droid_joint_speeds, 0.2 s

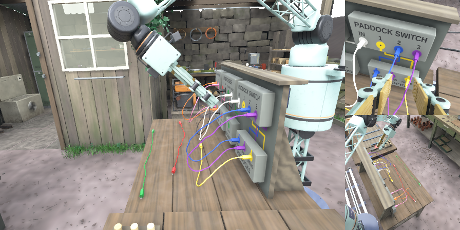R joints -32 65 59 18 100 20, 656 506 339, -72 -9 -68, -13 99 1, 44. Torso joints 331. Camera 757 1141 494, 2 -95 -32, -100 -1 -4

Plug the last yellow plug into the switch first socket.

[0.05, 0.24, -0.58, -0.55, 0.19, -0.55, 0.75, 0.000]
